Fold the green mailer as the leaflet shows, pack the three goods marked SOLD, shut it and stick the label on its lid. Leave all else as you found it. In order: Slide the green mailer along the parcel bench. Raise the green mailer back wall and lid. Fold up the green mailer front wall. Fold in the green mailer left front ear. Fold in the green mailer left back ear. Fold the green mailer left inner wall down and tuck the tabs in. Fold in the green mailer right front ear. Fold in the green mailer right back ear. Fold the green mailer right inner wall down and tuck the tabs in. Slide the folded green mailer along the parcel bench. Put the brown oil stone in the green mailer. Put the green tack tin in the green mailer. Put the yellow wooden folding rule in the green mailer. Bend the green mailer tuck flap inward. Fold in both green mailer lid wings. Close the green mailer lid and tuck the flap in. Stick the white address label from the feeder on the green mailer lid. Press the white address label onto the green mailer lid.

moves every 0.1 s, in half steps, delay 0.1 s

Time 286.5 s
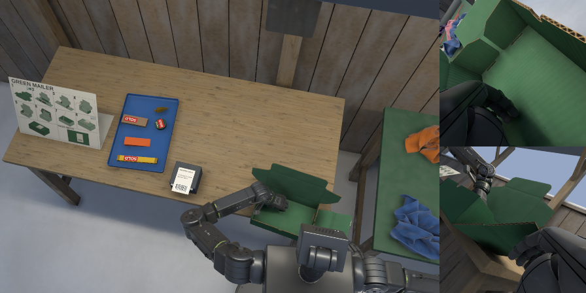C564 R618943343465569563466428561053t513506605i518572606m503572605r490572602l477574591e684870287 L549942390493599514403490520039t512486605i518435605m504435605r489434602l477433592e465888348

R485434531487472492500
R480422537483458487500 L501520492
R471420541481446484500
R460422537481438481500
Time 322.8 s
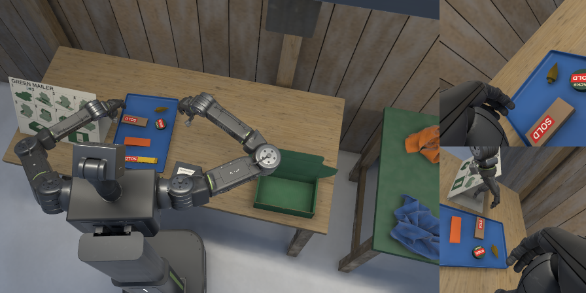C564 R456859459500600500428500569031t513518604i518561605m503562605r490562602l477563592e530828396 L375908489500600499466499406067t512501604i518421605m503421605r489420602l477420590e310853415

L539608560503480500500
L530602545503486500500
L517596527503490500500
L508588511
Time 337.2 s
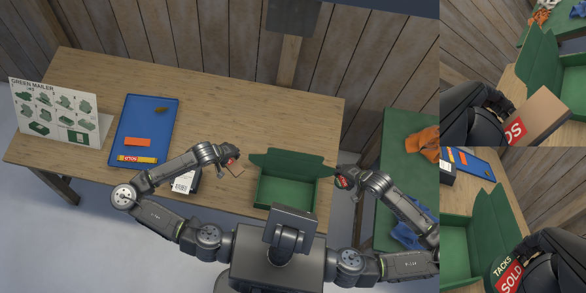C564 R604858386499600500447499585051t513508605i517572606m503572605r489566602l477568592e661825302 L502856405499600501421500439039t513487604i517435605m504435605r489436602l477440592e413825349

R465500496 B489473494
Rt500524496r500499500 L505498479502506499500 B492478496
R488494467 B494484497
R481494467503492500500 L507492465504508499500 B497490498
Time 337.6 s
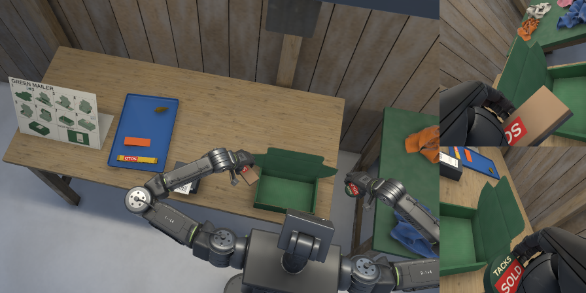C564 R613859381500600499446501584051t514508605i517572606m503572605r489565602l477568592e672825293 L514858400500600499418499443039t513487604i517435605m504435605r489436602l477440592e425826344

R473498477502490499500 L506498471
R471498487 L503502478502510499500
hold
L503498480
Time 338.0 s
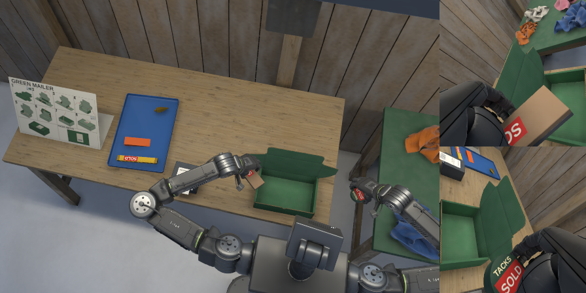C564 R615858377500600500445500583051t513508605i517572606m503572605r489566602l477568592e674825292 L517858397500600500417500445039t513487604i517435605m504435605r489436602l477440592e428826343

hold
hold
R488498477 L511496472
hold
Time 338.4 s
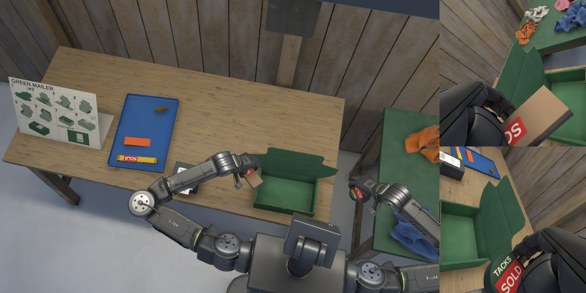C564 R615858377500600500445500584051t513508605i517572606m503572605r489566602l477568592e674825291 L517858397500600500417500445039t513487604i517435605m504435605r489436602l477440592e428825343

Rt499524496i500485499r501499500
hold
hold
L507496475
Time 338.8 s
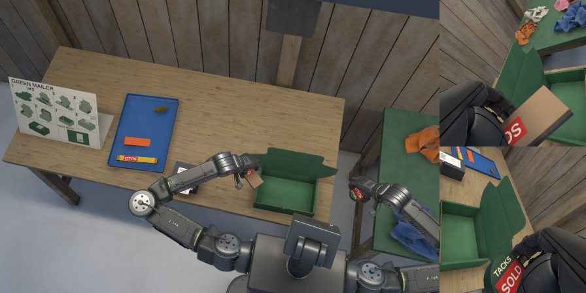C564 R614858377500600500445501583051t512508605i518572606m503572605r490566602l477568592e674825291 L517858397500600500417500445039t513487604i517435605m504435605r489436602l477440592e428826343

R486498481
R486498481 L517514475502498499500
L538550474502480499500
L560586473502464499500
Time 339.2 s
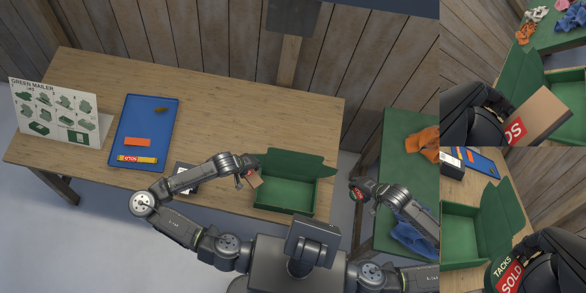C564 R614858377500600500445500583051t512508605i518572606m503572605r490566602l477568592e674825291 L517858397500600500417500444039t513487604i517435605m504435605r489436602l477440592e428826343

L579608472502454499500
L589616472500448500500
L593618471500446500500
L593620474500444500500e633596593
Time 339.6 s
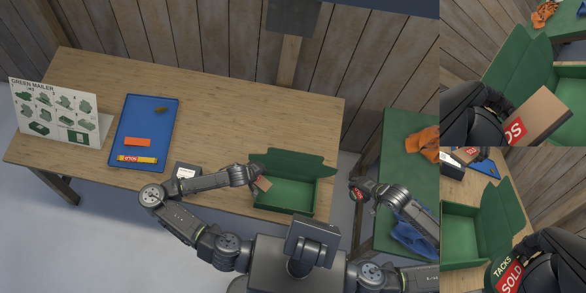C564 R614858377500600500445501583051t512508605i518572606m503572605r490566602l477568592e674825291 L526874397500600499434499425039t513487604i517435605m504435605r489436602l477440592e435835352

L593622474503444500500e641574587
L586624479502446499500e644528591
L577628483501452502500e643502586
Rt502524496r500498499 L561630492501462502500e627508565
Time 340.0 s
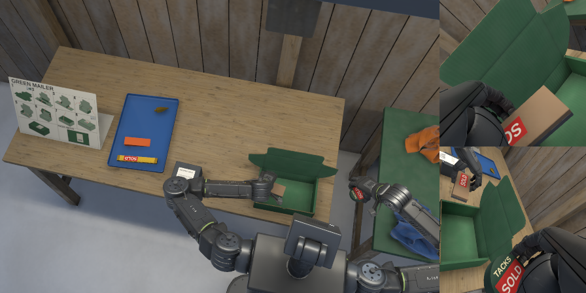C564 R615858377500600500445501584051t512508605i518572606m503572605r490566602l477568592e674825291 L540894396501600499462499407039t513487604i517435605m504435605r489436602l477440592e453848364

L540626500502476503500e601540530
L521622505502488503500e572554507
L507618502e554554495
L497612500e547548493
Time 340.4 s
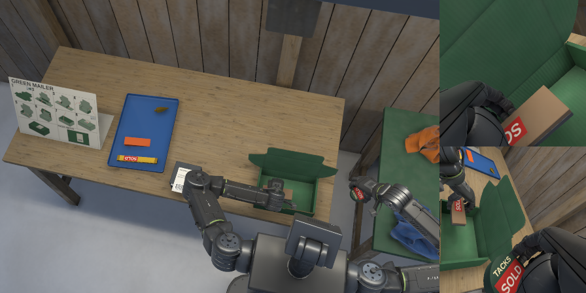C564 R615858377500600500445500584051t513508605i518572606m503572605r490566602l477568592e674825291 L549914397500600499479499402039t513487604i517435605m504435605r489436602l477440592e467852370

L496606498e546544491
L496598495500500503500e545544490
L495588494e545544487
L495572494e542536489
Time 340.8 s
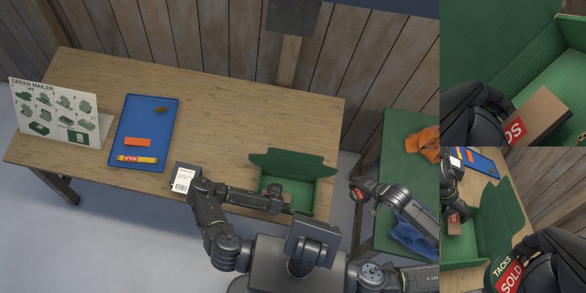C564 R615858377500600500445500584051t513508605i518572606m503572605r490566602l477568592e674825291 L549931398500600500480500402039t513487604i517435605m504435605r489436602l477440592e470860367

L494554492e539524496
L496538491e538514502
L497524492e538508507
L498514491e534502510
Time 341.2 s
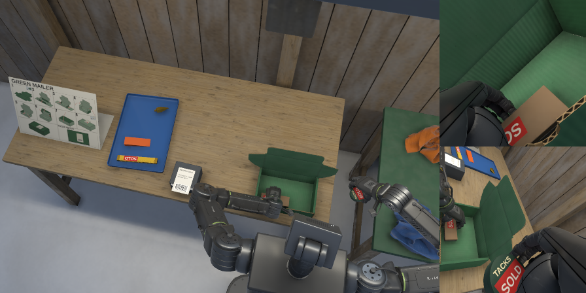C564 R615858377500600500445500584051t513508605i518572606m503572605r490566602l477568592e674825291 L549941398499600500481500402039t513487604i517435605m504435605r489436602l477440592e472865364

Le534500512
L498506491
hold
hold
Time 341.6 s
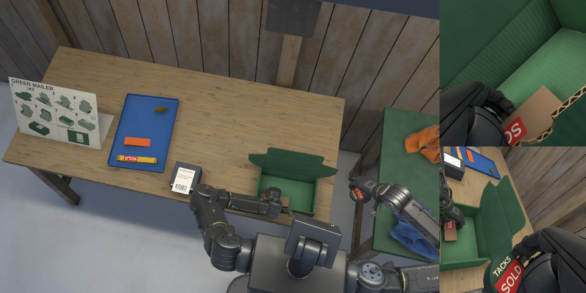C564 R615858377500600500445500584051t513508605i518572606m503572605r490566602l477568592e674825291 L549942398499600500481500402039t513487604i517435605m504435605r489436602l477440592e472866363

hold
hold
hold
L498504491
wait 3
L499504488500502500500t500480496i500511498m500506498r501502500
Lt500492499i500504499m500502499r500501500
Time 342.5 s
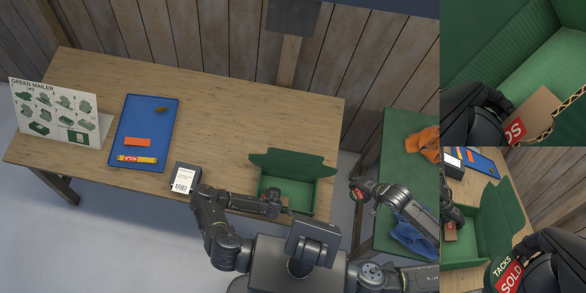C564 R615858377500600500445500584051t513508605i518572606m503572605r490566602l477568592e674825291 L549943398499600500481500402039t513487604i517435605m504435605r489436602l477440592e472866363

Lt500501500i500499500m500499500r500499500
L500502490t500501500i500499500m500499500l500498500
Lt500502500i500498500m500498500r500498500l500497500
Lt500502500i500498500m500498500r500498500l500496500
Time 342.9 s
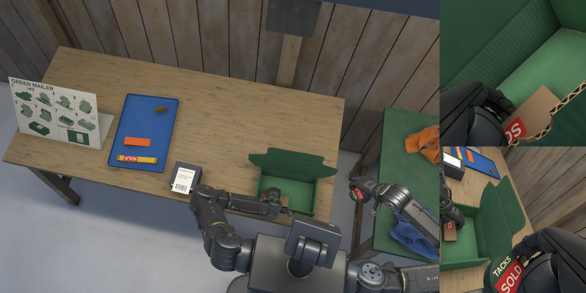C564 R615858377500600500445500584051t513508605i518572606m503572605r490566602l477568592e674825291 L549943398500600500481500402043t513489605i517434605m504434605r489434602l477439592e472866363

Lt500504500i500496500m500496500r500496500l500496500
Li500498500m500497500l500496500
Lt500502500l500496500
hold
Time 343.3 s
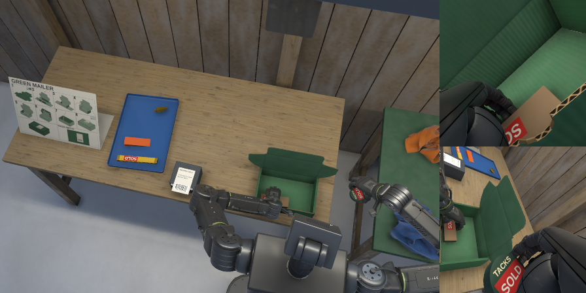C564 R615858377500600500445500584051t513508605i518572606m503572605r490566602l477568592e674825291 L549942398500600500481500402049t512492605i517430605m504430605r489431602l477434592e472866363

hold
L498494491
R480502483502492499500 L498480491t500501499
R451532491502480499500 L498450491
R416568500503466500500 L499422488t500501500e511460532
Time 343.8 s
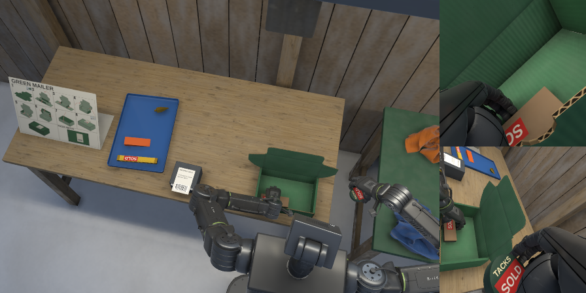C564 R615858377500600500445500583051t513508605i518572606m503572605r490566602l477568592e674825291 L549941398500600500481500402050t512493604i517430605m504430605r489430602l477432592e472866364

R389598507503454500500 L501400487e506450535
R378612510503448500500 L501388484t500499500l500497500e504444536
R375616510503446500500 L499378478498504501500t500498500e503442535
R376616507503446500500 L496368471498508501500t500498500m500501500e500414544
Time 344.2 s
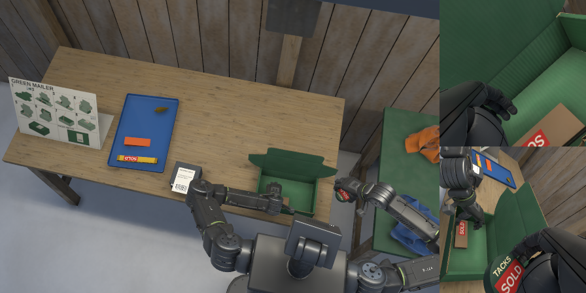C564 R603872381500600499431500572051t513508605i518572606m503572605r490566602l477568592e671833303 L548927398500600500481500402051t512494604i517430605m504430605r489430602l477431592e469859367

R378616506503446500500 L482362469498518501500t500498500
R378614506503448500500 L465360469498532501500
R388614506503452500500 L446364470498546501500
R398614506504456502500t500524496r500498500 L433370473497558500500e409398475
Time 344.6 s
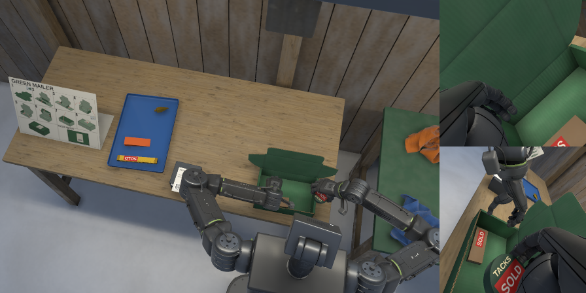C564 R586891386500600499415501552051t513508605i518572606m503572605r490566602l477568592e662846318 L545905397500600500475500403048t513492604i517430605m504431605r489430602l477429592e462846370

R422612502504466502500 L427374474497564500500e404408457
R446612500 L427376474499566498500
R466606495 L428376473499566498500
R477600492502492503500 L428376473499568498500
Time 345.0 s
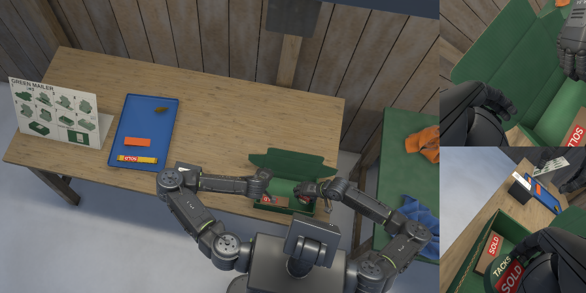C564 R575911390500600499407500537051t513508605i518572606m503572605r489566602l477568592e652856326 L533885397499600499448499414048t513491604i517430605m504431605r489430602l477429592e443830361

R481592487 L429376475499568498500
R479586485 L431380477500566497500
R478574484 L452408476500550497500
R477562482502496503500
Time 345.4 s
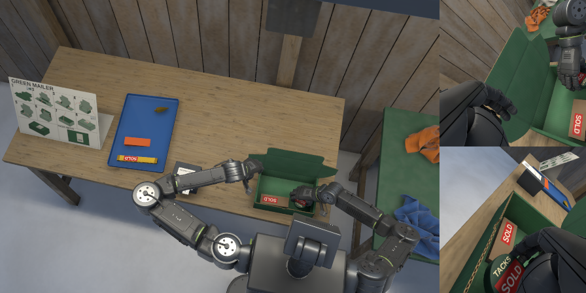C564 R575929392499600499407500536051t513508605i518572606m503572605r489566602l477568592e646864326 L519865397499600499423499436048t513491604i517430605m504431605r489430602l477429592e429821345

R477542482 L497478472502518499500
R477526482 L508494474500512500500
R477508482
R476496481
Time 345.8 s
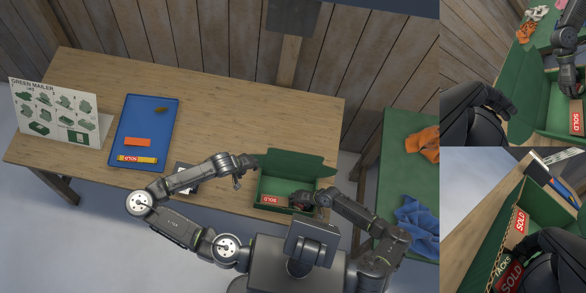C564 R575940392499600499407500536051t513508605i518572606m503572605r489566602l477568592e643868325 L515859398500600500417500445048t513491604i517430605m504431605r489430602l477429592e426819341

R474488482
hold
L510500473
hold
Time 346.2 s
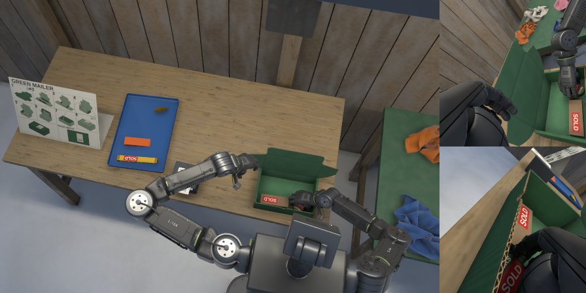C564 R575942392500600499407500536051t513508605i518572606m503572605r489566602l477568592e642869325 L515859397500600500417500445048t513491604i517430605m504431605r489430602l477429592e426819341

hold
R473480483e454514529
hold
hold
hold
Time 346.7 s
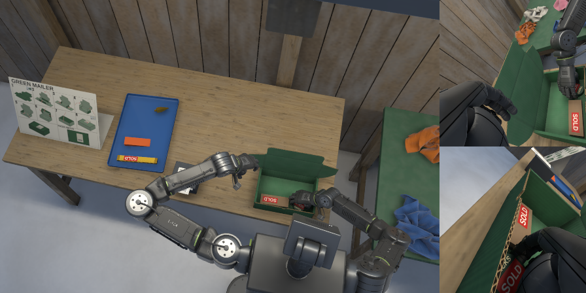C564 R576942392500600499407500536051t513508605i518572606m503572605r489566602l477568592e642870325 L515859397500600499416500445048t513491604i517430605m504431605r489430602l477429592e427819341

Rt500522497i499487499r500499500
Rt500510500i500494500m500496500
Rt500499500i500501500m500501500r500501500
Rt500499500l500501500
Rt500499500i500502500m500502500r500502500l500502500
Rt500498500i500502500m500502500r500503500l500503500
Rt500496500i500504500m500504500r500504500l500505500
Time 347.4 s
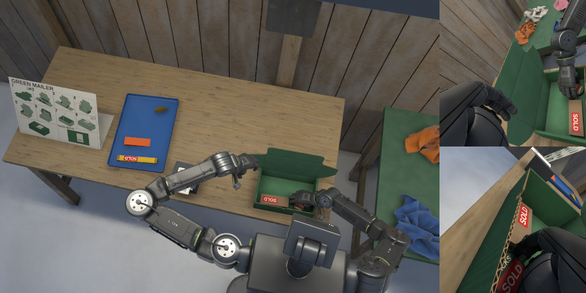C564 R576943392500600499407500537055t513506605i518574606m503574605r489567602l477569592e642870324 L515859398500600499417500445048t513491604i517430605m504431605r489430602l477429592e427819341

Rt500495500i500504500r500509500l500508499
Rt500497500i500502500m500501500
Ri499499500
hold
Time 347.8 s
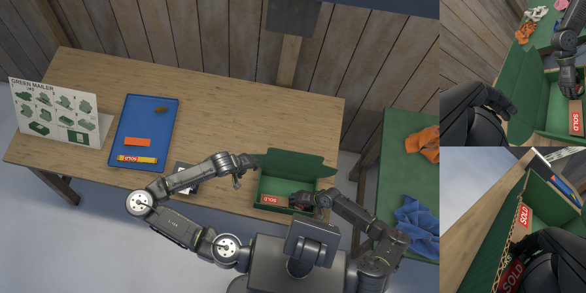C564 R576943392500600499407500537063t513502605i518578606m503577605r489575602l477577591e642870324 L515859398500600499417500445048t513491604i517430605m504431605r489430602l477429592e426819341

R469470481
R469458481504494505500m501501500
R470434480m501500500
R472408479502492503500
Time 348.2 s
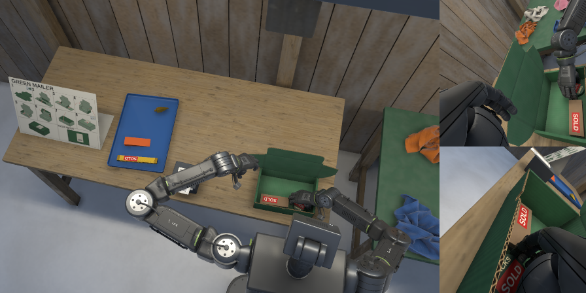C564 R576941392500600499407500537062t513502605i517576606m503577605r489577602l477578591e642870324 L515859398500600499417500445048t513491604i517430605m504431605r489430602l477429592e426819341

R473384477502492503500
R472370476502492503500e500458544
R474362467
R476354461
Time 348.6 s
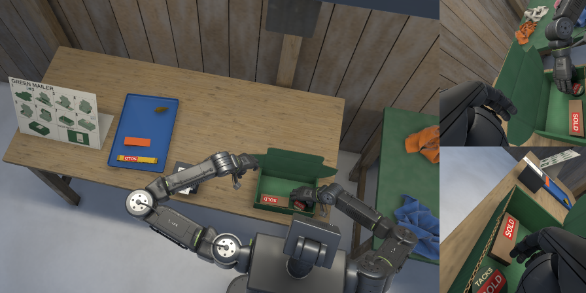C564 R576928392500600500407500537062t513502605i517576606m504577605r489577602l477578591e647864325 L515859398500600499417500445048t513491604i517430605m504431605r489430602l477429592e426819341

R490352453501500502500
R511350447501508502500
R537354443503520500500
R559360442501528502500e545438480
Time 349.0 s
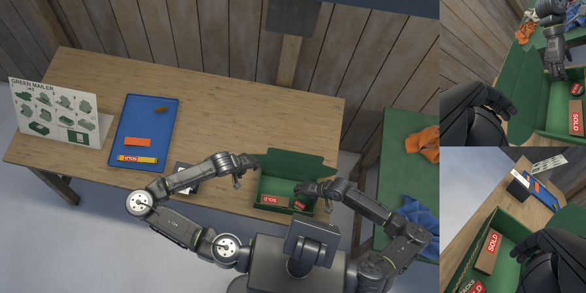C564 R577906390500600500409501540062t513502605i517576606m504577605r489577602l477578591e654855324 L515859398500600499417500445048t513491604i517430605m504431605r489430602l477429592e426819341

R572368442501534502500e548434470
R577370443501536502500e544432465
R580372444503536500500
R583372444503538500500
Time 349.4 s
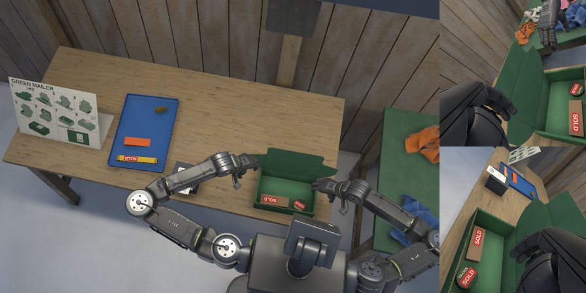C564 R591886385500600500420500559062t513502605i517576606m504577605r489577602l477578591e665843314 L515859398500600499417500445048t513491604i517430605m504431605r489430602l477429592e426819341

R584374446502538499500
R585376447500538500500
R564402455500528500500
R534440465
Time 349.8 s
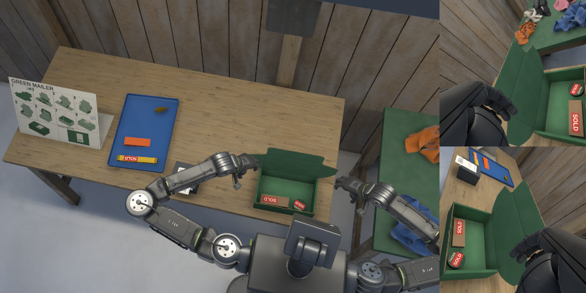C564 R608866380501600500437500578062t513502605i517576606m504577605r489577602l477578591e673831299 L516859397500600499417500445048t513491604i517430605m504431605r489430602l477429592e426819341

hold
hold
R488496484502496499500
R487498482
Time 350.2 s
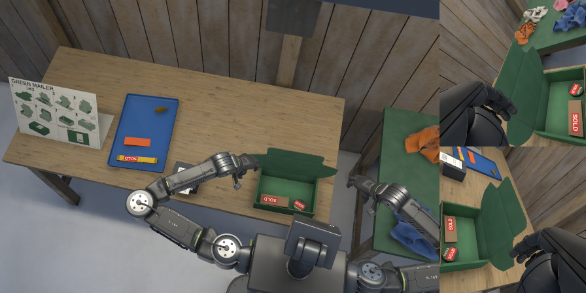C564 R613858378500600499444501583062t513502605i517576606m504577605r489577602l477578591e674826293 L516859397500600499416500445048t513491604i517430605m504431605r489430602l477429592e427819341

hold
R486498481503494500500
hold
hold
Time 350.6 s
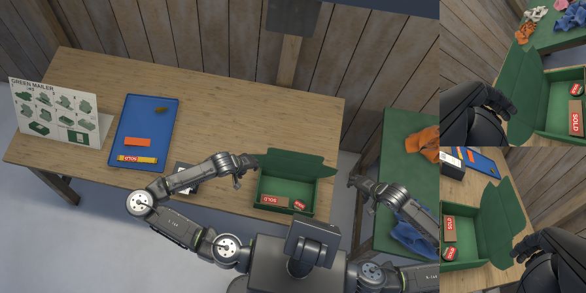C564 R613858378500600499445501583062t513502605i517576606m504577605r489577602l477578591e674826293 L516859397500600499417500445048t513491604i517430605m504431605r489430602l477429592e426819341

B501501501
B505507504
B513516510
B522526517
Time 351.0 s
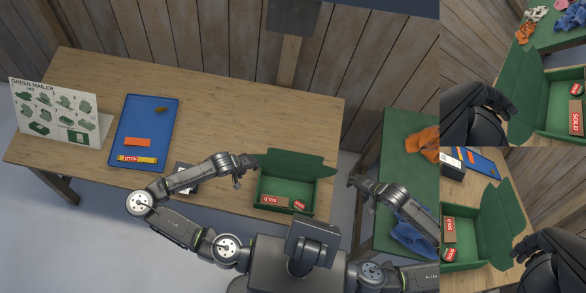C564 R613858378500600500444500583062t513502605i517576606m504577605r489577602l477578591e673826294 L515858398500600500417500445048t513491604i517430605m504431605r489430602l477429592e425819341

R478500494 L496506488 B529535523
R480500497 L494506492499504498500 B534542528
R486498491502496499500 B538547531
L503498478 B540550532
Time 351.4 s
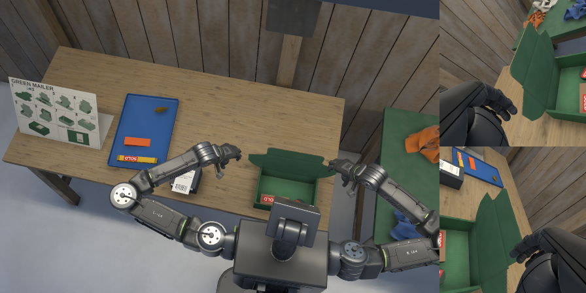C564 R594859397500600499439500579062t513502605i517576606m504577605r489577602l477578591e660827317 L496859410500600499420500440048t513491604i517430605m504431605r489430602l477429592e410819347

L513496471 B540551532
R494498472 L521496465501508502500 B539548532
R493498470 B536544530
L531498465 B531538525
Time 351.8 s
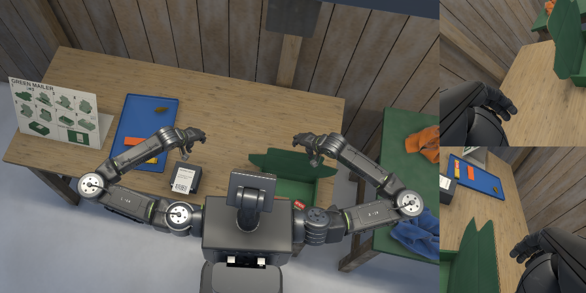C564 R564858422501600499432501574062t513502605i517576606m504577605r489577602l477578591e639826347 L463859427501600499428500431048t513491604i517430605m504431605r489430602l477429592e386819355

L532498466 B524530519
R505500484 L532498469500510503500 B517521514
R512500499 B507510509
R524506539498504504500 L510504530497500500500
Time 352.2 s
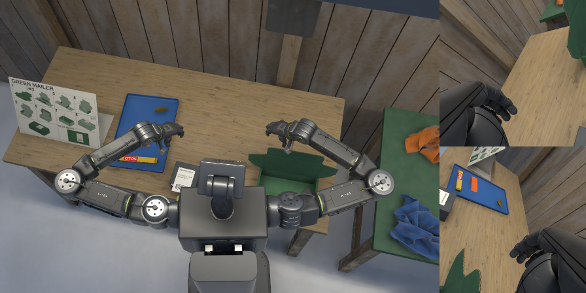C564 R542857431501600501426500567062t513502605i517576606m504577605r489577602l477578591e623826366 L445858429500600501429501430048t513491604i517430605m504431605r489430602l477429592e371819364

R524518559497508502500 L498512561497492500500
R512518551496506501500 L487514557497492500500
R496506518 L481508524
hold
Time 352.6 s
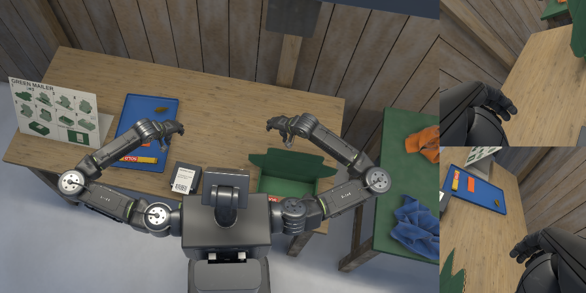C564 R544859439500600499427500568062t513502605i517576606m504577605r489577602l477578591e620829374 L445859435500600499431499428048t513491604i517430605m504431605r489430602l477429592e373819367

hold
hold
hold
hold
